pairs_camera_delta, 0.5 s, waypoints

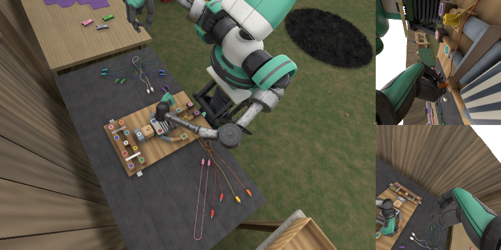R -158 -341 628, -12 46 88, -83 44 -34, 8, tips 22 31 125, 21 63 125, 5 45 116, -9 32 67, -20 34 61. L -144 -133 1047, -54 -18 82, -76 53 -38, 2, tips 21 -33 124, 22 -57 126, 5 -43 114, -9 -33 67, -20 -34 60. Base. Camera 928, 12 -46 -88

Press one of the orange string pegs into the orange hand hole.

R: position x=+0 y=+0 z=+0 grip=+1 thumb thumb_x=+0 thumb_y=+0 thumb_z=+0 index index_x=+0 index_y=+0 index_z=+0 middle middle_x=+0 middle_y=+0 middle_z=+0 ring ring_x=+0 ring_y=+0 ring_z=+0 little little_x=+1 little_y=+0 little_z=+1 | L: position x=+0 y=+1 z=+1 rotation rx=-0.1 ry=+0.1 rz=-0.1 grip=+11 thumb thumb_x=+0 thumb_y=+6 thumb_z=+1 index index_x=-1 index_y=-6 index_z=+0 middle middle_x=+0 middle_y=-1 middle_z=+1 ring ring_x=+0 ring_y=+0 ring_z=+1 little little_x=+1 little_y=+0 little_z=+0 | base forward=+0 left=+0 turn_left=+0.0
